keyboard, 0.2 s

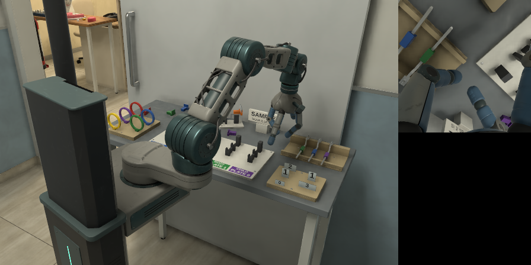R 311 597 1184, -2 100 1, -86 -2 52, 19, tips 0 -19 157, 124 0 138, 0 19 157, -124 0 138. Base. Camera 682, 0 45 89, 100 -1 0

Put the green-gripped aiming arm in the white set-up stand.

> d41 f7 s4
